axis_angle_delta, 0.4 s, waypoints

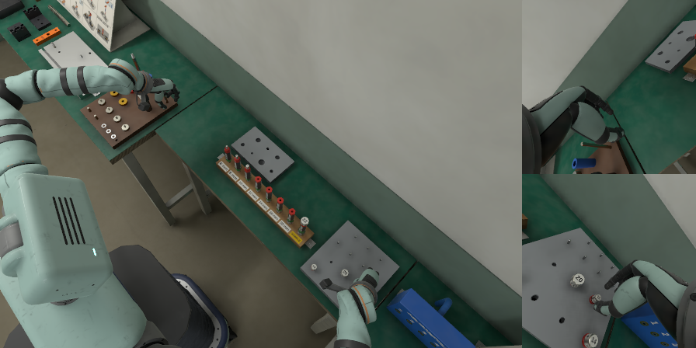R 552 -381 855, 1 1 -100, 100 0 1, 16, tips 13 20 105, 13 59 105, 6 37 62. L 520 377 952, 0 0 -100, -100 1 0, 17, tips 13 -19 104, 13 -60 106, 5 -37 62. Base. Camera 245 -326 1836, 31 33 -89, 72 -69 0

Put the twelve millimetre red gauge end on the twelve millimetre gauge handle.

right position: -0.1 0.0 -1.6; gripper: 1.6; thumb: 0.0 0.1 0.0; index: 0.0 0.0 0.0; middle: 0.0 0.0 0.0
left position: 0.0 0.0 0.0; rotation: -0.84 0.54 -0.02 0.1; gripper: 1.7; thumb: 0.0 0.0 0.0; index: 0.0 0.1 0.0; middle: 0.0 0.0 0.0
base: 0.0 0.0 0.0
